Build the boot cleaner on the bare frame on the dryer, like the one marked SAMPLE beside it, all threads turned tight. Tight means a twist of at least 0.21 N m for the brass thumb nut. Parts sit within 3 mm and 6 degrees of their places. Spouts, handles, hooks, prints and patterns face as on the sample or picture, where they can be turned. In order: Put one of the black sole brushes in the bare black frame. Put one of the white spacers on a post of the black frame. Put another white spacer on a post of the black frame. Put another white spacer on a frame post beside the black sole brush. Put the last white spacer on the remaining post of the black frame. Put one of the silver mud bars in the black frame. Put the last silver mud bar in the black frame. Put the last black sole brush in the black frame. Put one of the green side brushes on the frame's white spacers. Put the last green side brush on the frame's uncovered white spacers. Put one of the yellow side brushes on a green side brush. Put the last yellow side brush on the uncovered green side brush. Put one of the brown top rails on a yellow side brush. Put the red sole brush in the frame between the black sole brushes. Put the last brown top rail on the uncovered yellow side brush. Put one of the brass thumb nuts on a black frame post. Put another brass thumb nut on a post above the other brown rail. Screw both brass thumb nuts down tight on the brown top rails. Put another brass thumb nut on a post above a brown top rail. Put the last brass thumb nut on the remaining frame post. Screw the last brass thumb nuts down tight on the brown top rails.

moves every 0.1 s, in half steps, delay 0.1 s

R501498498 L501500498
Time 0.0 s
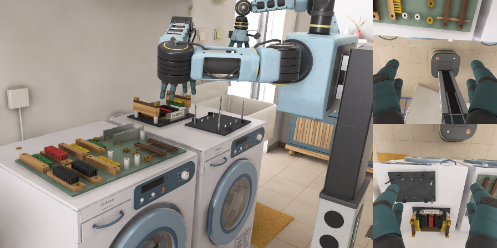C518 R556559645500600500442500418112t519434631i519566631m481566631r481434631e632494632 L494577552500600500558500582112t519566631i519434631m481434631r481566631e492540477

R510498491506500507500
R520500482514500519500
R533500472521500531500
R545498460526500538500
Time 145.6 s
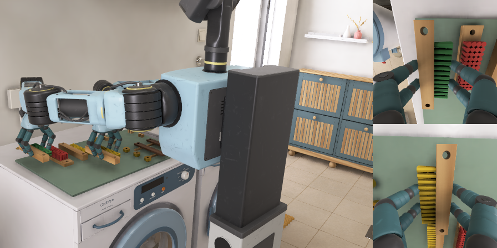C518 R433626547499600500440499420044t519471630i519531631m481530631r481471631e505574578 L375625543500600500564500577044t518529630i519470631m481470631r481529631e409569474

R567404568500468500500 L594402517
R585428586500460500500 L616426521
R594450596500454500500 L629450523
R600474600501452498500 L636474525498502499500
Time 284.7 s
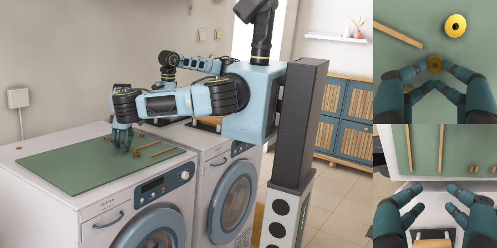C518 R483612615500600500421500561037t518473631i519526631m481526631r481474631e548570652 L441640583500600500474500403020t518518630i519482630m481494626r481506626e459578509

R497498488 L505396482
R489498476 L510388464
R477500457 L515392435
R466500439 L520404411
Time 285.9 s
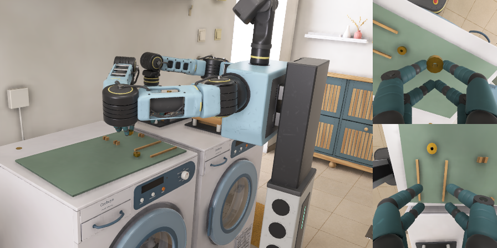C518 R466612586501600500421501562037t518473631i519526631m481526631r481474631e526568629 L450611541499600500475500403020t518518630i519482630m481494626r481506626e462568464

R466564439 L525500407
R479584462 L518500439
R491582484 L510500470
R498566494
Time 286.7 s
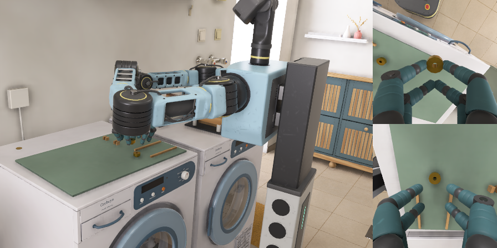C518 R460629576501600500421501561037t518473631i519526631m481526631r481474631e522574620 L453612526500600499475499403020t518518630i519482630m481494626r481506626e469567452

hold
hold
hold
hold
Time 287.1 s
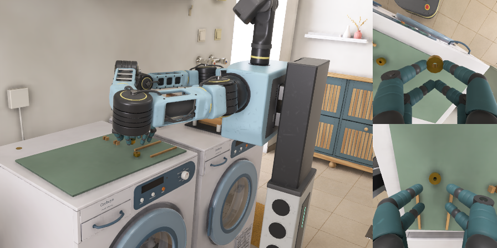C518 R460629576501600500421500561037t518473631i519526631m481526631r481474631e523575620 L453612526500600499475499403020t518518630i519482630m481494626r481506626e469567452

R503498503 L505500503
hold
hold
L502498501
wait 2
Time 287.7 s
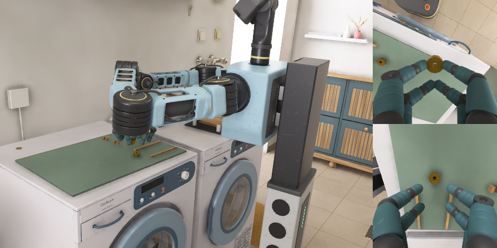C518 R460629576501600500421500561037t518473631i519526631m481526631r481474631e523574620 L453612526500600499475499403020t518518630i519482630m481494626r481506626e469567452

R504506499
R506514498
R506530498
R504544501
R504556501
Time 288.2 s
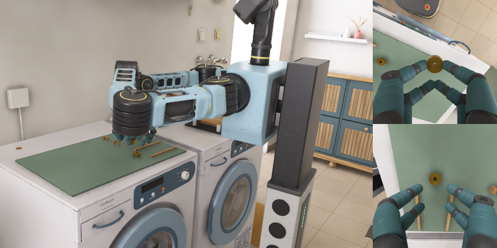C518 R460632576501600500421501562037t518473631i519526631m481526631r481474631e523576620 L453612526500600499475499403020t518518630i519482630m481494626r481506626e469567452

R502558501
R504548499
R502534501
R504520501
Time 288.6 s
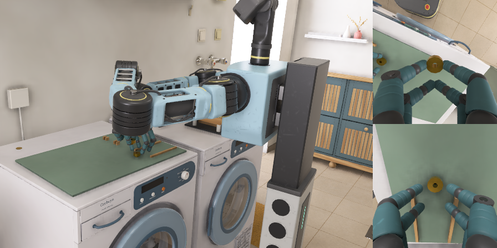C518 R460641576501600500421501562037t518473631i519526631m481526631r481474631e523580619 L453612526500600499475499403020t518518630i519482630m481494626r481506626e469567452

hold
hold
Rt500506500i500495500m500495500r500506500
Rt500512500i500489500m500489500r500512500
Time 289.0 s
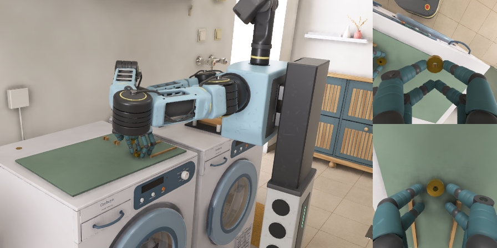C518 R460643576501600500421500561037t518473631i519526631m481526631r481474631e523581619 L453612526500600499475499403020t518518630i519482630m481494626r481506626e469567452

Rt500512500i500489500m500489500
Rt500503500i500495500m500495500r500505500
Rt500504498i500492497m500495498r500505498
Rt500509495i500484493m500489494r500512494
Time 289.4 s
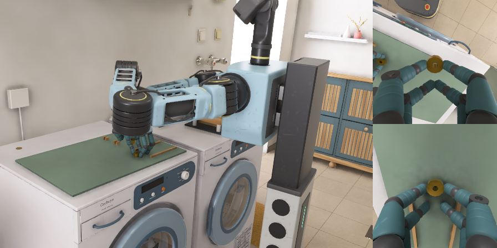C518 R460643576500600500421500561024t518481632i519521631m481516631r481484631e523580619 L453612526500600499475499403020t518518630i519482630m481494626r481506626e469567452

Rt500514493i500479490m500483491r500517491
R502498499i500480491m500487493r500513493
Rt500516495i500477491m500490496r500510496
Rt500515495r500508497
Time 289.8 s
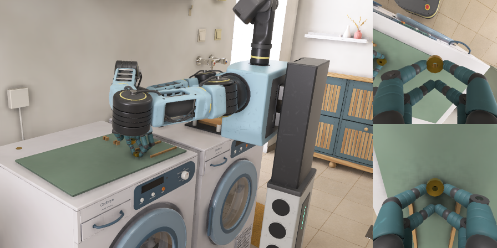C518 R460643576501600500421500562021t518482630i519519630m481506626r481494626e523580619 L453612526500600499475499403020t518518630i519482630m481494626r481506626e469567452

Rt500510497i500484494m500498500r500502500
Rt500506499i500489497m500503502r500497502
hold
R502492501
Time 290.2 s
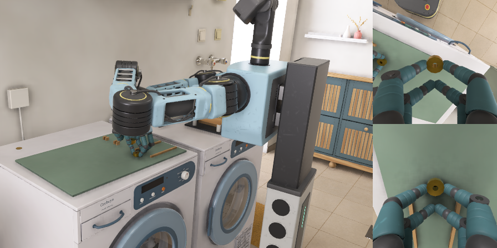C518 R460643576501600500421500562022t518482631i519520631m481508627r481493627e523580619 L453612526500600499475499403020t518518630i519482630m481494626r481506626e469567452

R502478501
R502456501
R502428501
R508406506500496500500 L506498507500502500500
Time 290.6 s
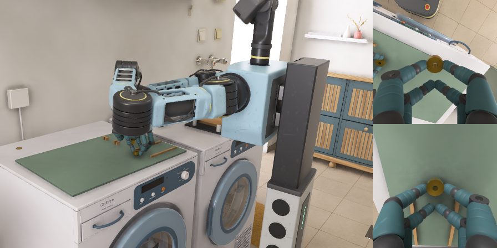C518 R460639576500600500421500561023t518482631i519520631m481509628r481492628e523578620 L453612526500600499475499403020t518518630i519482630m481494626r481506626e469567452

R520392517500492500500 L511498516500504500500
R535390536500486500500t500509497i500486495m500498499r500502499 L520498532500508500500
R552398558500480500500t500510496i500484494m500496498r500504498 L529498550500512500500
R568414576500472500500t500512496i500481493m500494497r500506497e547476582 L538498566500516500500e467500557
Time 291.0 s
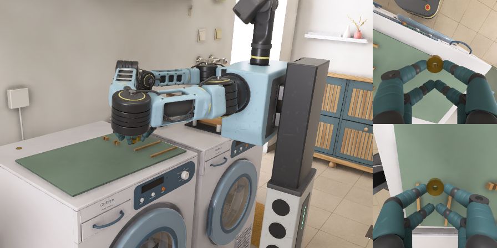C518 R464620580500600500417500556022t518482631i519520631m481508627r481493628e525570627 L455612530500600499472499404020t518518630i519482630m481494626r481506626e466568456

R580436591499468498500t500513495i500479492m500493496r500507496 L543498577500520500500
R588458597499464498500t500514495i500477491m500492496r500509496 L547498584500522500500
R592478603501462498500i500476490m500491496r500509496 L548498588502524499500
R594490604501462498500 L550498588502524499500
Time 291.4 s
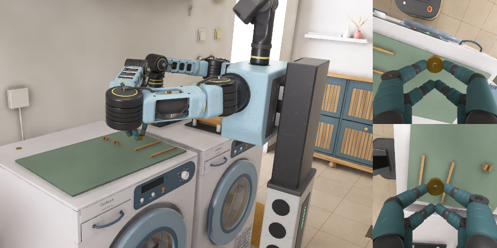C518 R477612595499600500408500540021t518483631i519519631m481506626r481494627e537569642 L462612543500600499461499408020t518518630i519482630m481494626r481506626e460568468

R594498604501462498500 L551498589502524499500
R594500604499462498500 L551498589500522500500
R594500604499462498500 L551498589500522500500
R596500603499462498500 L549498590501522502500
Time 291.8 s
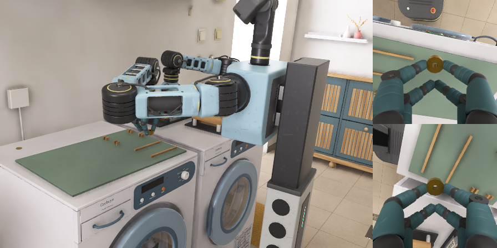C518 R491611612499600500402499520021t518483631i519519631m481506627r481494627e554570655 L470612557500600499450499414020t518518630i519482630m481494626r481506626e456569484

R596500603501460498500 L550498588502524501500
R594500602501460498500 L550500588502524499500
R591502601501462498500 L550500586502524499500
R582500589499466498500 L542500575502520499500
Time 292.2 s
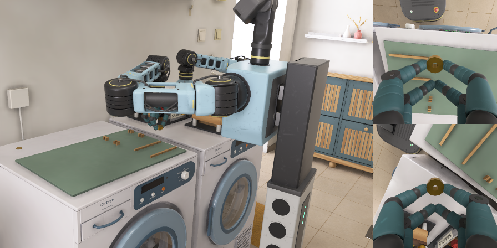C518 R504611627500600500400500501021t518483631i519519631m481506627r481494627e574569661 L476612570500600499440499420020t518518630i519482630m481494626r481506626e456569500

R566500571499474498500 L534498559502516499500
R544500546501482498500 L521498538
R523500522 Lt500487496i500522491
hold
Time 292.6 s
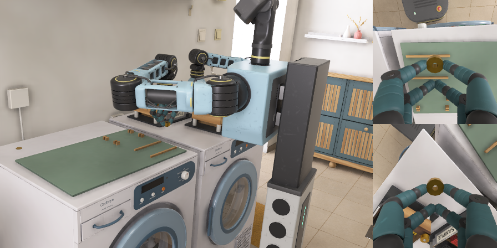C518 R514612638500600500401500487021t518483631i519519631m481506627r481494627e586569662 L482612580500600499433500425020t518518630i519482630m481494626r481506626e457569509

hold
R501498498500500500500
hold
R501498498
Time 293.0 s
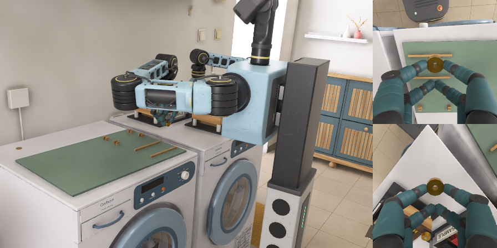C518 R515612639501600500401501486021t518483631i519519631m481506627r481494627e586569662 L482612580500600500433500426020t518518630i519482630m481494626r481506626e457569509

hold
R499498496
R498498494 L498500494
R498498494
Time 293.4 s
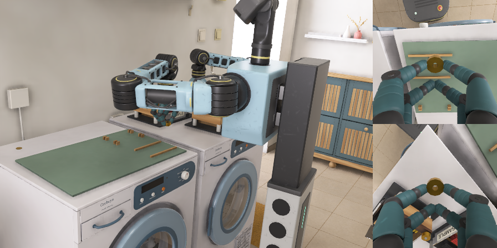C518 R514612639500600500401500486021t518483631i519519631m481506627r481494627e586569662 L482612580500600500433500426020t518518630i519482630m481494626r481506626e457569509

hold
L501498496
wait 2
B500499500
B500493499
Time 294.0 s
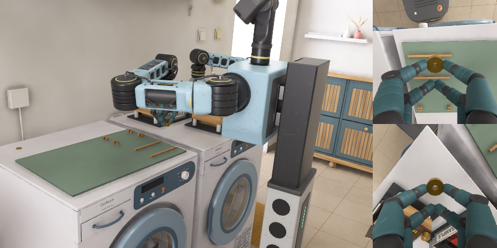C518 R514612638500600500401500486021t518483631i519519631m481506627r481494627e586569663 L481612580500600500433500426020t518518630i519482630m481494626r481506626e457569509

B500484497
B499474496
B499466494
B498458493
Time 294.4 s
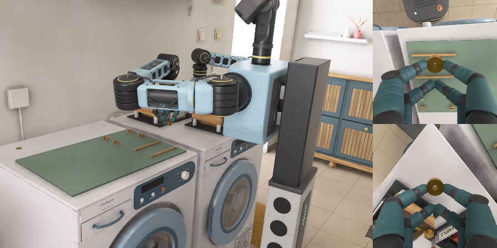C518 R519611644501600500401501487021t518483631i519519631m481506627r481494627e592569670 L485612586501600500433501426020t518518630i519482630m481494626r481506626e462569518

R504500501 B498451491
B498444490
B498440489
B498437489
